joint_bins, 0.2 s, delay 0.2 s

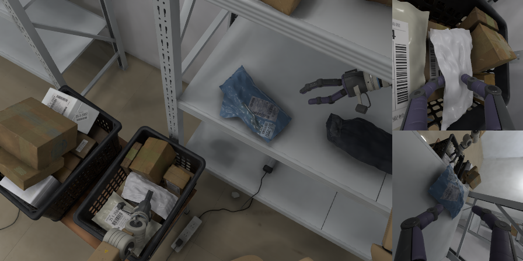R joints 132 40 -132 38 -63 82 42, 535 -367 695, 33 76 -56, 18 53 83, 56, tips 0 -36 146, 0 36 146. L joints 69 31 -102 82 -18 -29 -106, 552 161 247, 60 -28 -75, 47 -63 62, 26, tips 0 15 146, 0 -27 147. Torso joints 364. Camera 183 137 1536, 39 -18 -90, -37 -93 2

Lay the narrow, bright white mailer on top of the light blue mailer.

128 128 128 128 128 128 128 113 128 128 128 128 128 128 128 129 128 129 129 128 127 22 128 126 128 128 130 128 128
